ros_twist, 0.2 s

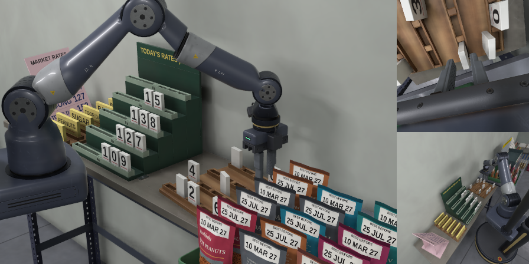R 573 -269 102, 0 0 -100, 98 18 0, 27. Base. Camera -165 -1448 762, 40 84 -37, 90 -43 -2

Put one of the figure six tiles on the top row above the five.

twist: {linear: {x: 0.007, y: -0.028, z: -0.008}, angular: {x: 0.00, y: 0.00, z: 0.00}}
gripper: {position: 0.027}
cmd_vel: {linear: {x: 0.000, y: 0.000}, angular: {z: 0.00}}
